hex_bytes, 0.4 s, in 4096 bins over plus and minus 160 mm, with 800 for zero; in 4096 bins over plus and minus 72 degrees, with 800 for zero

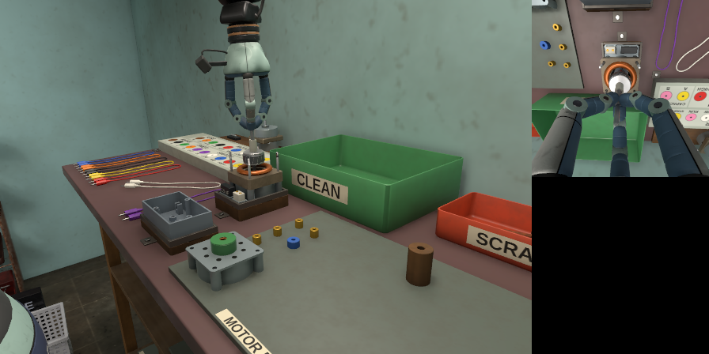R -36 127 728, 2 100 -4, -9 5 99, 1, tips 0 -11 145, 6 3 144, -8 3 144. Base. Camera 300, -1 31 95, 100 5 0

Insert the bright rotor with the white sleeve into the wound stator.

7FD7FF82C800800800E3F800800800800800800800800800800800800
